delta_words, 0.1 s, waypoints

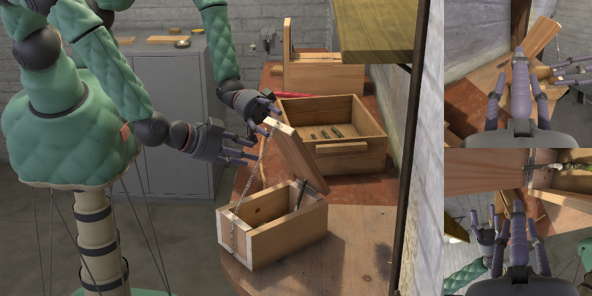R 30 571 1131, 84 45 31, -9 67 -74, 39. L 105 534 1211, 45 6 -89, -74 -53 -41, 56. Camera 762, -2 44 90, 100 5 0

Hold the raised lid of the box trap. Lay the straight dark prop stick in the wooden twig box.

R right 21 down 19 near 13 tipnear 1 cw 3 tipright 2 open 1 L left 2 down 13 near 11 tipnear 7 cw 1 tipright 4
